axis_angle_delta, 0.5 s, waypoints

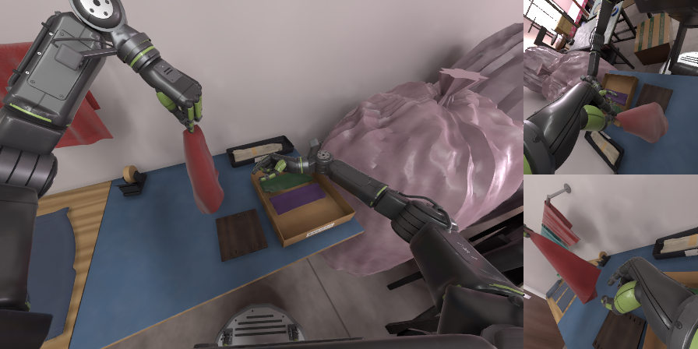R 519 -15 992, -51 82 -25, 85 53 -1, 12, tips 15 27 124, 15 66 126, 6 44 74, -10 40 66, -21 39 59. L 489 152 1199, 15 4 -99, 33 94 8, 0, tips 8 -43 124, 17 -50 125, 6 -45 63, -10 -43 56, -22 -41 51. Base. Head -3 46. Camera 105 -4 1426, 69 -4 -72, -5 -100 0

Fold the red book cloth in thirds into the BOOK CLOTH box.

right position: 0.0 0.0 0.0; gripper: 1.2; thumb: 0.0 -0.1 0.0; index: 0.0 0.0 0.0; middle: 0.0 0.0 0.0; ring: 0.0 0.0 0.0; little: 0.0 0.0 0.0
left thumb: 0.9 -1.7 -0.6; index: 0.3 1.7 -0.7; middle: 0.0 0.0 0.0; ring: 0.0 0.0 0.0; little: 0.0 0.0 0.0
base: 0.0 0.0 0.0
head: -0.1 0.0
